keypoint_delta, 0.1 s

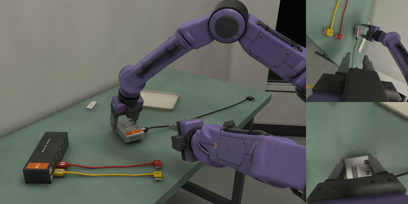R -100 567 1017, -18 92 35, 89 0 46, 65. L 64 464 761, -32 41 85, -16 -91 38, 40. Camera 601, 0 43 90, 100 0 0

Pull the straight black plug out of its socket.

R520460470523509492508507477 L511526524493474502491478514
